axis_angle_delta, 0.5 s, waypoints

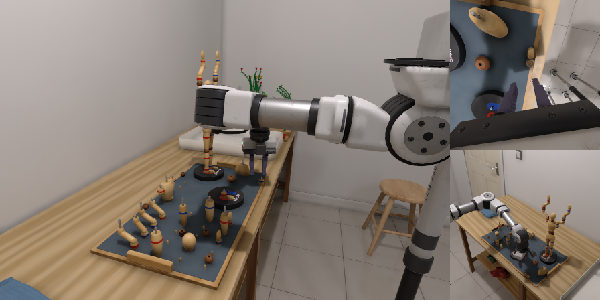R 576 -375 80, -1 0 -100, -93 -37 1, 32. Base. Camera 395 523 486, 30 -89 -34, -94 -33 1

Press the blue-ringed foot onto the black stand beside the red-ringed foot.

position: -1.0 -3.5 -1.1; rotation: -0.03 0.01 -1.00 13.9
base: 0.0 0.0 0.0
